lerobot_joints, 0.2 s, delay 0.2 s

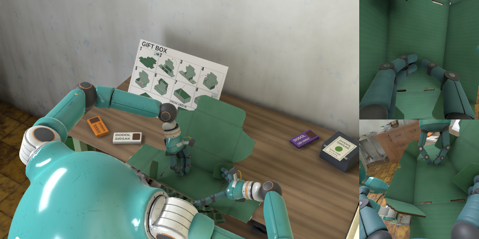R joints 37 63 -20 103 127 -65 21, 421 -155 820, -7 93 -37, 98 1 -19, 126, tips 0 -102 125, 12 104 127, -12 102 129. L joints 99 44 -78 93 101 -64 68, 467 -24 786, -18 -38 -91, -98 0 20, 7, tips 0 13 145, 12 -12 146, -12 -12 146. Torso joints 396. Base. Camera -532 -623 2032, 65 40 -65, 52 -85 0
{"right_j1.pos": 36.5, "right_j2.pos": 63.0, "right_j3.pos": -20.1, "right_j4.pos": 103.5, "right_j5.pos": 127.4, "right_j6.pos": -64.5, "right_j7.pos": 21.0, "right_grip.pos": 100, "right_thumb_x.pos": 0.0, "right_thumb_y.pos": -101.9, "right_thumb_z.pos": 125.5, "right_index_x.pos": 11.5, "right_index_y.pos": 103.7, "right_index_z.pos": 127.5, "right_middle_x.pos": -11.5, "right_middle_y.pos": 102.2, "right_middle_z.pos": 128.8, "left_j1.pos": 99.5, "left_j2.pos": 43.9, "left_j3.pos": -78.3, "left_j4.pos": 93.0, "left_j5.pos": 101.5, "left_j6.pos": -63.6, "left_j7.pos": 67.7, "left_grip.pos": 6, "left_thumb_x.pos": 0.0, "left_thumb_y.pos": 12.9, "left_thumb_z.pos": 145.4, "left_index_x.pos": 11.5, "left_index_y.pos": -11.8, "left_index_z.pos": 146.4, "left_middle_x.pos": -11.5, "left_middle_y.pos": -11.6, "left_middle_z.pos": 146.3, "t1.pos": 395.8, "forward.pos": 0.0, "left.pos": 0.0, "turn_left.pos": 0.0}

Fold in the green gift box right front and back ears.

{"right_j1.pos": 30.8, "right_j2.pos": 63.5, "right_j3.pos": -14.4, "right_j4.pos": 99.8, "right_j5.pos": 128.5, "right_j6.pos": -68.0, "right_j7.pos": 8.6, "right_grip.pos": 100, "right_thumb_x.pos": 0.0, "right_thumb_y.pos": -102.3, "right_thumb_z.pos": 125.9, "right_index_x.pos": 11.5, "right_index_y.pos": 102.1, "right_index_z.pos": 128.9, "right_middle_x.pos": -11.5, "right_middle_y.pos": 102.1, "right_middle_z.pos": 128.9, "left_j1.pos": 99.2, "left_j2.pos": 43.7, "left_j3.pos": -78.4, "left_j4.pos": 92.5, "left_j5.pos": 101.5, "left_j6.pos": -63.5, "left_j7.pos": 67.3, "left_grip.pos": 11, "left_thumb_x.pos": 0.0, "left_thumb_y.pos": 12.7, "left_thumb_z.pos": 145.5, "left_index_x.pos": 11.5, "left_index_y.pos": -12.1, "left_index_z.pos": 146.5, "left_middle_x.pos": -11.5, "left_middle_y.pos": -22.8, "left_middle_z.pos": 150.1, "t1.pos": 395.6, "forward.pos": 0.0, "left.pos": 0.0, "turn_left.pos": 0.0}
